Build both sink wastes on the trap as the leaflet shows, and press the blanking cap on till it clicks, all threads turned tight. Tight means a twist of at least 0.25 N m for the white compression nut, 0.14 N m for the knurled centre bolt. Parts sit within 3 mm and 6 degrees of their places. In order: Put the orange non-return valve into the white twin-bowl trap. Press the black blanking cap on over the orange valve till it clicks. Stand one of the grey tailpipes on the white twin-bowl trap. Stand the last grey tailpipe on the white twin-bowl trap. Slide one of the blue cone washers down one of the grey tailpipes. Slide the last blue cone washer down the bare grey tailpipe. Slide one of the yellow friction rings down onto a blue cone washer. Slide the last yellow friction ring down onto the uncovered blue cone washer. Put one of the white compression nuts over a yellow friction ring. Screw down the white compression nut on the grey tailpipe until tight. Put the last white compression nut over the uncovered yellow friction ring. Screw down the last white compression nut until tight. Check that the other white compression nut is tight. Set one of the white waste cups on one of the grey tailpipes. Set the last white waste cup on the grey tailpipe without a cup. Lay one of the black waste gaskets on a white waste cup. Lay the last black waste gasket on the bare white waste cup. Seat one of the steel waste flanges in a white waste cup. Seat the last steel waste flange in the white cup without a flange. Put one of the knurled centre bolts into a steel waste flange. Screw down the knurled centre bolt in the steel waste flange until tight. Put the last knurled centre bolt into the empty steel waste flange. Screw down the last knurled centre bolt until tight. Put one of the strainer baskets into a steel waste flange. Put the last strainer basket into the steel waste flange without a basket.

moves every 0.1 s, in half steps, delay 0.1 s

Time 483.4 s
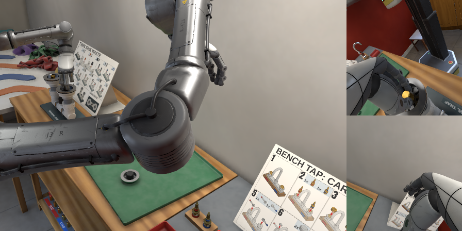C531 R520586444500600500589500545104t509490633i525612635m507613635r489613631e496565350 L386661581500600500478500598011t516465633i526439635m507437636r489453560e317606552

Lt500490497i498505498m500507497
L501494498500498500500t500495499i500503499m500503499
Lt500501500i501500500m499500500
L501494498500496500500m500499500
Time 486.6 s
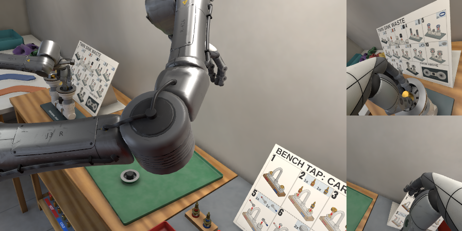C531 R520587444500600500589500545104t509490633i525612635m507613635r489613631e496565350 L386661581500600500499500400011t516464635i526439636m507436635r489457568e298615542

L497498496501590498500t501485495r500500497
L496498498501598498500t501485495r500500497
L498498499501598498500t501485495r500499497
L498498499501596498500t501485495r500499497
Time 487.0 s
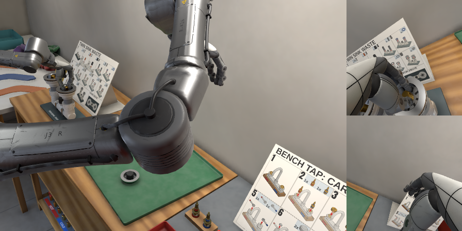C531 R520586444500600500589500545104t509490633i525612635m507613635r489613631e496565350 L386661581499600500438499421010t516464634i526439636m507436635r489457565e286607536

L498498499498596499500t501485495r500499497
Re501504503 L498498499498590499500t501485495r500499498e524404522
L497498501501584498500t501485495
L497498501501584498500t501485496r500498499
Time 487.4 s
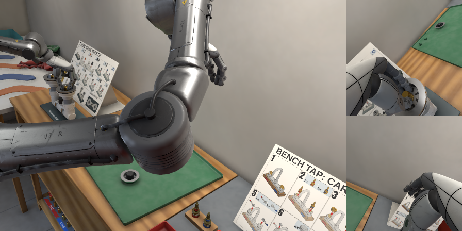C531 R520587444500600500589500545104t509490633i525612635m507613635r489613631e496566350 L386661581499600500403499476010t516464634i526439635m507437635r489455561e285588537

L497498501500592500500t501485496m499507497
L500498500498598499500t501485496
L500498500498600499500t501485495
L500496500497600501500t501485495
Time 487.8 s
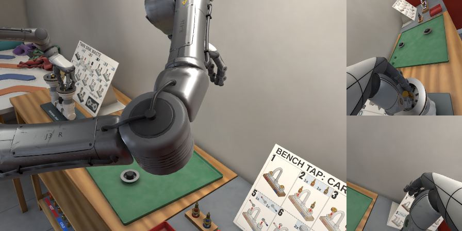C531 R520586444500600500589500545104t509490633i525612635m507613635r489613631e496566350 L386661581500600500409500541010t516464635i526439636m506437635r489453560e293592543

L501498498499600502500t501485495
L501498498499596502500t501486496
L501496498502588501500t501486496
L502496496502566501500t501486496
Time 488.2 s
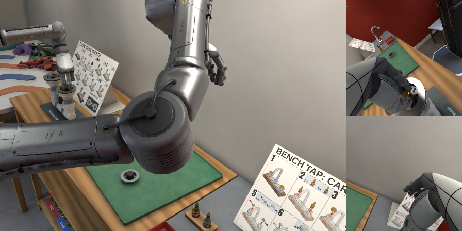C531 R520587444500600500589500545104t509490633i525612635m507613635r489613631e496566350 L386661581501600500457501590010t516464634i526438636m506436635r489453560e310602550

L502496496499534502500t501486496
L501496498499510502500t501485495
Lt501485495
Lt501486496
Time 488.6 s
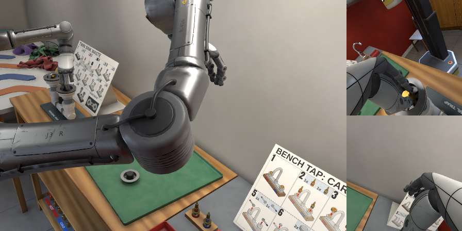C531 R520586444500600500589500545104t509490633i525612635m507613635r489613631e496566350 L386661581500600499478501598010t516464634i526438636m506436635r489453560e317606552

L502496496t501486496e509514500
Lt501486496e511534497
Lt501485496e514554492
Lt501486496e518554492
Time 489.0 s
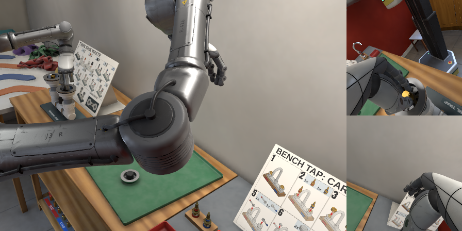C531 R520587444500600500589500545104t509490633i525612635m507613635r489613631e496566350 L386661581500600499478501598010t516464635i526438636m506436635r489453560e318608552

Lt500486496
Lt500486495i498509497
Lt500486495
Lt500486495
Lt500486496
Lt500488497i498507498m500506498
Lt500496499i499503499m500502499
L502494496500498500500t500500499i500499500m500499500e505496503
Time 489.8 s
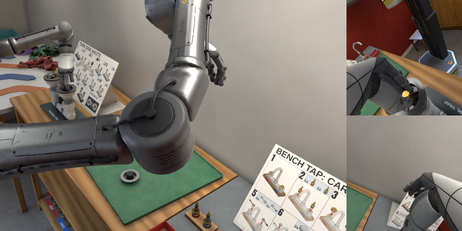C531 R520586444500600500589500545104t509490633i525612635m507613635r489613631e496566350 L386661581500600499478501597011t516464635i526438636m506436636r489453560e319615551

L502494496500494500500t500501500e501492503
L501494498500488500500i500499500m500499500
L499494497500466500500t500501500m500499500
L497496496500440500500t500502500i500498500m500497500
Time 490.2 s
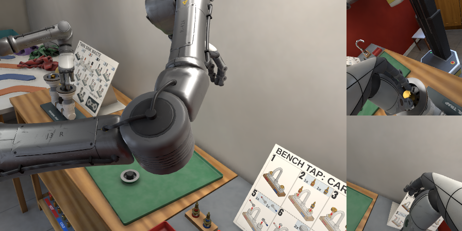C531 R520587444500600500589500545104t509490633i525612635m507613635r489613631e496566350 L386661581500600499471501596015t516466635i527435636m506435636r489453560e318613551

L497496496503416499500t499505500i499494499m500495500r500501503
L497498496503400499500i499493499r500502506
L496498495501394498500t500501500i499496500r500503507
L497498496499392497500i500499500r500502507
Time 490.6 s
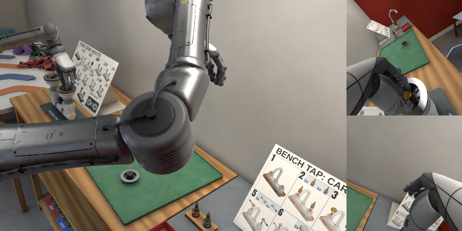C531 R520586444500600500589500545104t509490633i525612635m507613635r489613631e496566350 L386661581499600500420499560024t515471635i526430635m506430636r489455565e304612546

L500498496501392498500m501500500
L500498496501392498500r500500503e435504456
L500498496502392496500
L500498496504392497500r500500501e475546466
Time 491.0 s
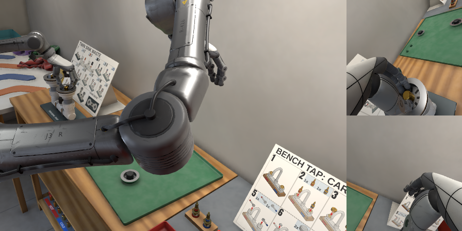C531 R520587444500600500589500545104t509490633i525612635m507613635r489613631e496566350 L386661581499600499401499487023t515469635i526430635m507430636r489456570e288611536

L500500496503392499500
L500500496503392499500t500497500i500502500m500502500
L501500498503404499500t501494500i500505500m500506500
L501498498503420499500t501494500i500505500
